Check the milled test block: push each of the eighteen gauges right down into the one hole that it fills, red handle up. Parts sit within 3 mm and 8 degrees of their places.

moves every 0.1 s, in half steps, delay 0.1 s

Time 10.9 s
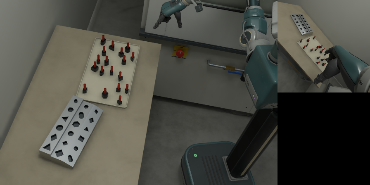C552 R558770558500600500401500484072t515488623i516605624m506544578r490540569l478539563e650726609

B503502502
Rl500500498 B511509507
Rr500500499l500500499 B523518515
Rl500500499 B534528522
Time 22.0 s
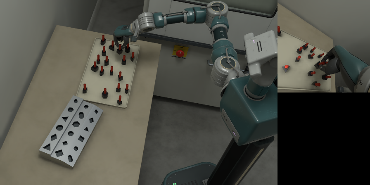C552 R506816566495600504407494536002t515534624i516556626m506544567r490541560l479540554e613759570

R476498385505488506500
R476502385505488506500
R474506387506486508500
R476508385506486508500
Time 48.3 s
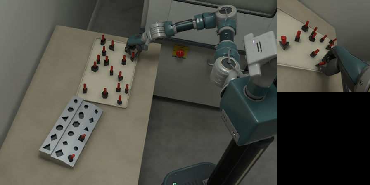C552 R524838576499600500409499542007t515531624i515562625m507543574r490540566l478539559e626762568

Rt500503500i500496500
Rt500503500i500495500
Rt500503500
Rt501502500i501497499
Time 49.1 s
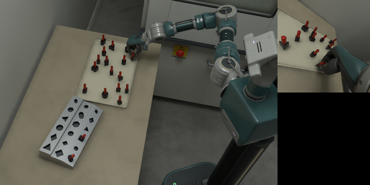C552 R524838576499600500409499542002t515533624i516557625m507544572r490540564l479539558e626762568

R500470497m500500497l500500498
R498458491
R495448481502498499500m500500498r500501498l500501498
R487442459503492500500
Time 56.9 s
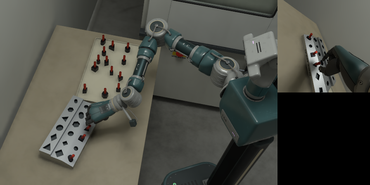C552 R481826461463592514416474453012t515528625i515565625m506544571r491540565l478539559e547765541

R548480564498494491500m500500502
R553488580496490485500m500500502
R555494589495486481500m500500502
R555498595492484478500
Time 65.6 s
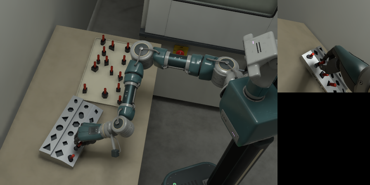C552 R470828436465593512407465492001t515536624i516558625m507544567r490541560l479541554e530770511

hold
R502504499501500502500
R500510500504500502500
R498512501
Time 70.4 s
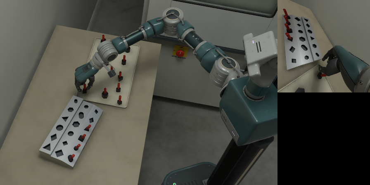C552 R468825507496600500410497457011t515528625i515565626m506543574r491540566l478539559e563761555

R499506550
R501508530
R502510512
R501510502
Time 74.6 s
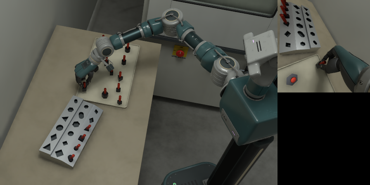C552 R467833518499600500412499453000t515536625i516559626m506544569r490541560l478540555e564762555

R527450444508488506500
R533462426512480511500
R538474417514476517500
R540484413514472520500
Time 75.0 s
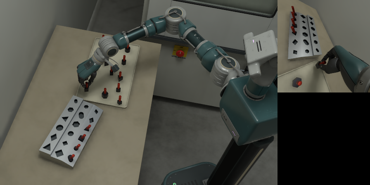C552 R471823508494600505416497446000t515536625i516558626m506544567r490541560l478541554e566760557

R541494414512472521500
R541500414512472521500
R541504412511472522500
R540506413508476519500
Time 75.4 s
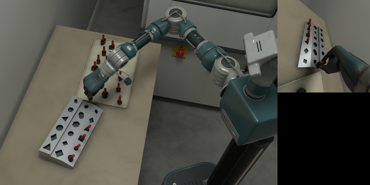C552 R478821491477597511429492430000t515536625i516558626m506544567r490541560l478541554e566761557

R535508420506482513500
R526512434505488509500
R516518450
R507522471500498503500e479492487
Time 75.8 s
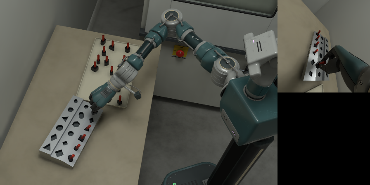C552 R484823475466593513440488421000t515536625i516558626m506544567r490541560l478541554e562762554

R501520489
R497512500
R500510500
R500504500
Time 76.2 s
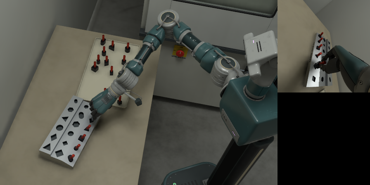C552 R485827472465593512441488420000t515536625i516558626m506544567r490541560l478541554e559762552

R502500499
hold
hold
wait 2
R502502499501500504500
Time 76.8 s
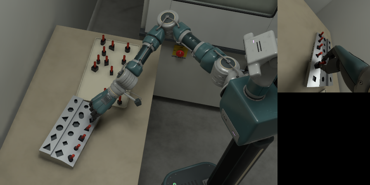C552 R484828472465593512441488420000t515536625i516558626m506544567r490541560l478541554e558762552

R502504499502498509500
R504506499502498509500
R503506500502498509500
R500508500
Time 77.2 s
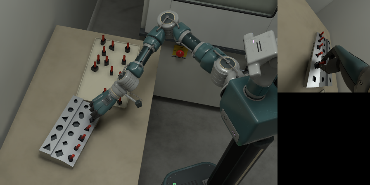C552 R484829472460591513442486420000t515536625i516558626m506544567r490541560l478541554e559763552

R498510501500500503500
R497512500
R497512500
R498510501
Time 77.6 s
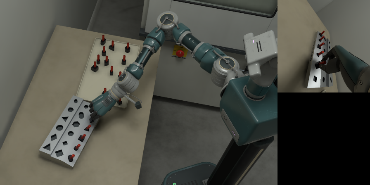C552 R483832472458590512443485419000t515536625i516558626m506544567r490541560l478541554e559764552

R498510501
hold
hold
hold
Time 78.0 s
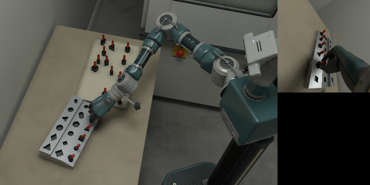C552 R482834473458590513443485420000t515536625i516558626m506544567r490541560l478541554e558764551

R502504499
R500508500
R498510501
R500506500
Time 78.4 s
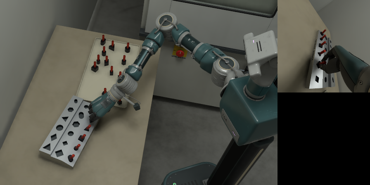C552 R482835473458590513443485420000t515536625i516558626m506544567r490541560l478541554e558765551

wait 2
Rt500504499i501496499
R502498499t500499500i500499500
Ri500501500
Rt500498500i499502500
Rt500498500i499503500
R504496499t500497500i499503500
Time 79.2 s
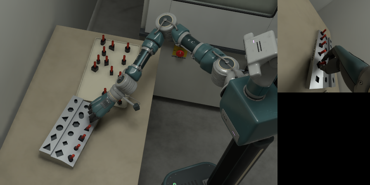C552 R482835473458590513443485420003t515534625i516559626m506544567r490541560l478541554e557765551

R509490498t500494499i499506499m500500502r500500502l500500502
R512480495m500501503l501499504
R519464495m500501504
R526452497t500499500i500501500m500500502r500500502l501499503
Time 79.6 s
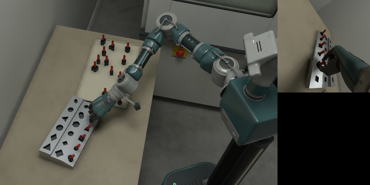C552 R483834472458590513443485420010t515529624i515564625m506544569r490541561l478540556e558764551

R535452510499500496500m500500502r500500502l500499502
R542460525497500490500m500500502r500500502
R547472547495502481500r500500502l500500501
R551482565491504471500m500500502r500500502
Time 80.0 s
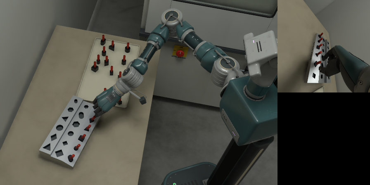C552 R489825475461591512442486420012t515528624i515565625m506544572r490541563l478539559e564762556

R550494573489504465500r500500502
R548500574488504463500m500499501
R547506576489504465500m500499501e563506526
R544508572489504470500e561508520
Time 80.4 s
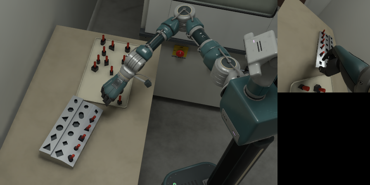C552 R500823489482598506438494422012t515528624i515565625m506544573r490540566l478539559e578760563

R540510561492502478500e554508515
R532512549495500488500e543504511
R521516529498500494500e526504507
R511516514
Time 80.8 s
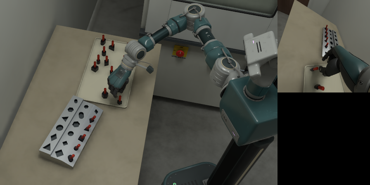C552 R508825502498600500436499423011t515528624i515565625m506543574r490540566l478539559e589762567

R505512503
R503508500
hold
hold
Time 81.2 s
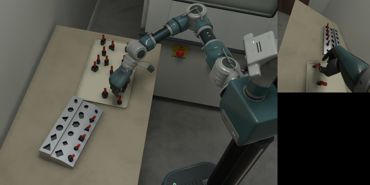C552 R510828504499600499436499423011t515528624i515565625m506543574r490540566l478539559e591762567

hold
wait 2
R502510499
R500524500
R500534500
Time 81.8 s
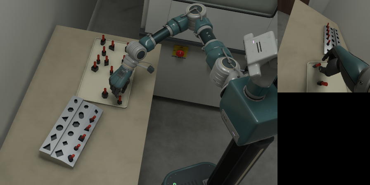C552 R509830504499600500436499423011t515528624i515565625m506543574r490540566l478539559e590762567

R502536499
R504530499
R504520499
R503510497
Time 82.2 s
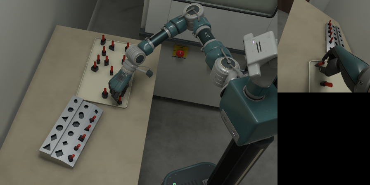C552 R509837504499600500436499423011t515528624i515565625m506543574r490540566l478539559e588762567

hold
R502498499
hold
Rt500503500i500498500
Rt500505500i500495500
hold
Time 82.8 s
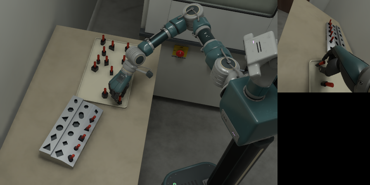C552 R509838504499600500436499423011t515528624i515565625m506543574r490540566l478539559e588762566

Rt500505500i500495500
Rt500504500i500495500
Rt500504500i500495500
Rt501500500
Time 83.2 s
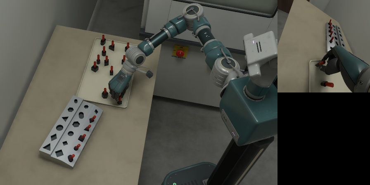C552 R509838504499600500436499423002t515534624i516559626m506543574r490540566l478539559e588762566

Rt501504498i501496498m500500499r500500499
Rt501506498i501495498m500500497r500500497l501500498
R503494497t500508498i501495498
R503488497m500500497r500500497l501500497
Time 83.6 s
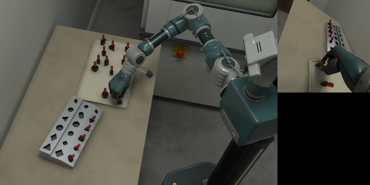C552 R509838504499600500436499423001t515534624i516558625m506544573r490540565l479539559e588762566

R503478497m500500497r500500497
R500470497500502500500i501494499m500500497l500500498
R493464488497512503500
R486466480495522504500m500500498r500501499l500501498
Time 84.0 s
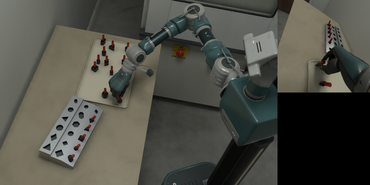C552 R509834504499600500436499424001t515535624i516558626m506544569r490540561l479539556e589762567

R482474478495530507500
R483484480494534508500
R486490480493536511500
R489492480493536511500
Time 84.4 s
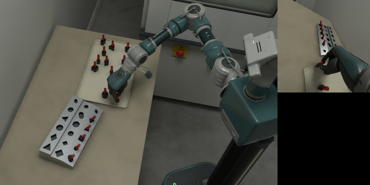C552 R505829500495600496422494438000t514535624i516558626m506544568r490541560l479540554e589762567

R490494482495536509500
R490494482496536511500
R489494483496536511500
R488494482495536512500t502505499
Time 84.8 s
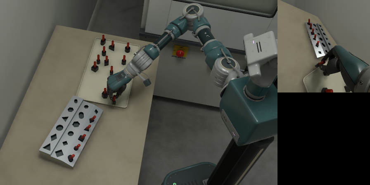C552 R502828497487599495410486460000t514535624i516558626m506544568r490541560l479540554e587762566

R490496482497538513500
R490496482497538513500
R489496480499538511500
R488496482500536513500
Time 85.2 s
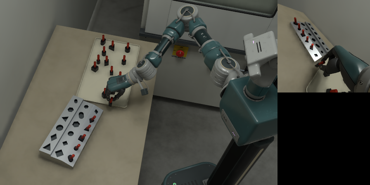C552 R499827493477597497404477485001t515535625i516558626m506544567r490541560l479540554e580762564

R488496482500536513500e435498471
R488496479500536513500e430494462
R484494474503536513500
R481496474505536512500
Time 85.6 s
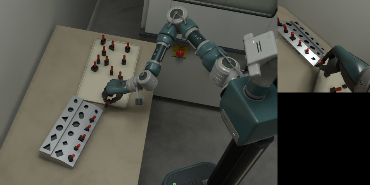C552 R496826490469595503406469510001t515535625i516558626m506544567r490541560l479540554e568761558

R476498471502530509500
R476500471502522506500
R482506481503512503500
R492512494501504502500
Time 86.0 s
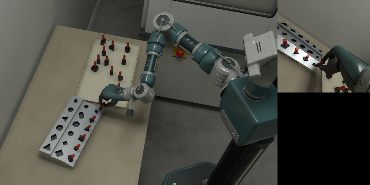C552 R491826485464593512412463529001t515535625i516558626m506544567r490541560l479540554e553762547

R497510500
R500506500
hold
hold
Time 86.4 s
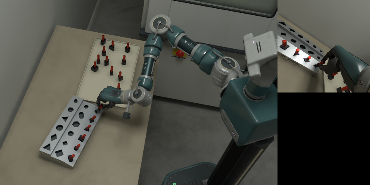C552 R489828484464592513413462530001t515535625i516558626m506544567r490541560l479540554e550763545

hold
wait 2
R501502502500500503500
R500504503502500506500
R500506503501502507500
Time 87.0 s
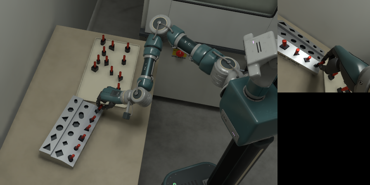C552 R489829485463592513413461530001t515535625i516558626m506544567r490541560l479540554e550763545

R501506502501502507500
R500508500
R498510501
R497510500
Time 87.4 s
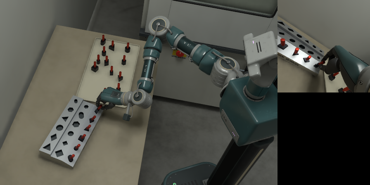C552 R488830485460591514415458531001t515535625i516558626m506544567r490541560l479540554e550764544

R497512500
R497510500
R498508501
R500504500
